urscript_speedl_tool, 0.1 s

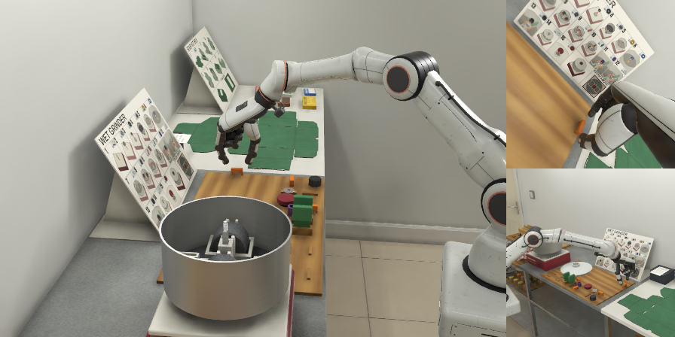R -41 697 1624, 0 99 14, -100 0 1, 27, tips 22 33 177, 22 100 178, 9 62 106, -14 57 94, -30 56 84. Base. Camera 1541, 0 41 91, 100 -1 0

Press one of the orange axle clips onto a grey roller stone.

speedl(in_tool([0.007, 0.000, 0.050, 0.01, 0.00, 0.09]), a=5)
rq_move(204)
set_thumb([0.000, 0.000, 0.000])
set_index([0.000, 0.000, 0.000])
set_middle([0.000, 0.000, 0.000])
set_ring([0.000, 0.000, 0.000])
set_little([0.000, 0.000, 0.000])
set_base([0.000, 0.000, 0.00])
